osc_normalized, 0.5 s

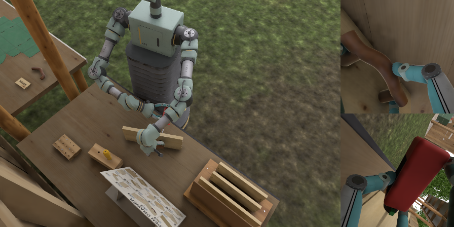R 376 219 829, -25 87 -43, -4 43 90, 76, tips 0 -9 144, 56 39 150, -44 40 151. L 616 240 838, -15 -3 -99, 96 22 -15, 90, tips 0 -2 139, 64 -46 146, -64 -45 146. Base. Camera 1077 547 2141, -48 -20 -86, -41 91 2

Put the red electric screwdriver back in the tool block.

[-0.156, -0.084, 0.105, 0.096, 0.028, -0.042, 0.15, 0.000, 0.000, 0.000, 0.000, 0.000, 0.000, 0.000, 0.000, 0.000, 0.000, 0.000, 0.000, 0.000, 0.000, 0.000, -0.05, 0.000, 0.000, 0.000, 0.000, 0.000, 0.000, 0.000, 0.000, 0.000, 0.000, 0.000, 0.000]
